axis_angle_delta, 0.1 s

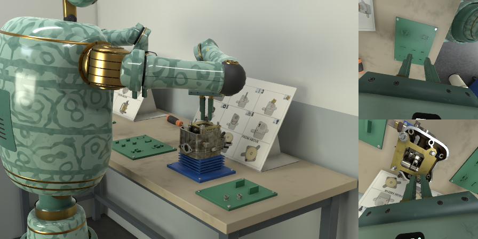R 485 -120 177, 1 0 -100, -63 78 0, 12. L 394 149 212, 0 1 -100, -100 0 0, 30. Base. Camera -551 -1404 606, 57 78 -26, 81 -58 1

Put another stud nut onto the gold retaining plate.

right position: 0.0 0.1 -0.1; rotation: 0.00 0.01 -1.00 26.3; gripper: 0.0
left position: 0.0 0.0 0.0; rotation: -0.77 -0.31 0.56 0.1
base: 0.0 0.0 0.0
